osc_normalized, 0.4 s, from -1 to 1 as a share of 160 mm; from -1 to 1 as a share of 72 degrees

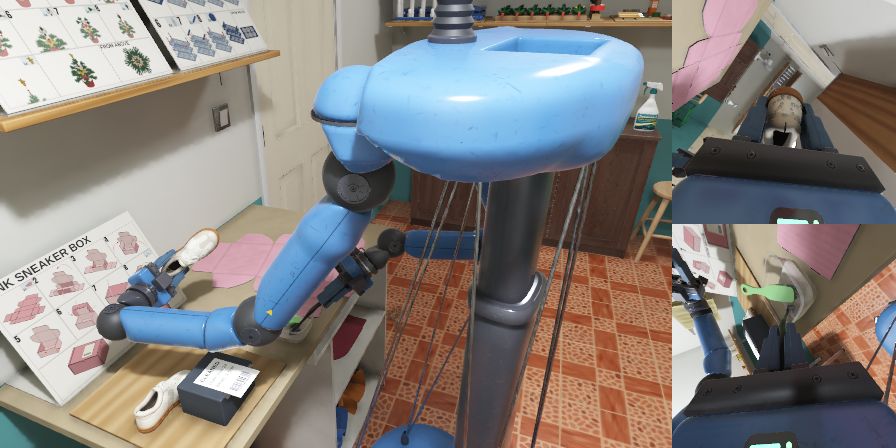R 307 23 94, 50 66 -57, -29 -49 -82, 9. L 621 212 202, 32 -95 4, 49 20 85, 45. Base. Camera -282 793 807, 51 -73 -46, -83 -56 -3

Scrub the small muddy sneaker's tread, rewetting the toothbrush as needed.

[0.014, 0.004, 0.213, 0.004, 0.007, -0.007, 1.00, 0.000, 0.000, 0.000, 0.000, 0.000, 0.000, 0.25, 0.000, 0.000, 0.000]
